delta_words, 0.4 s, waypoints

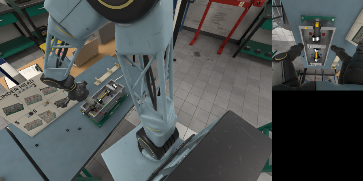R -285 604 381, 14 98 17, -81 1 58, 92, tips 0 -59 176, 30 125 157, 0 56 178, -30 124 157. Base. Camera 780, 0 79 61, 100 0 0

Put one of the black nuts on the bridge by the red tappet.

R left 60 down 16 near 73 tipnear 5 cw 1 tipleft 3 close 30t500514495i500500500m500482487r500499501
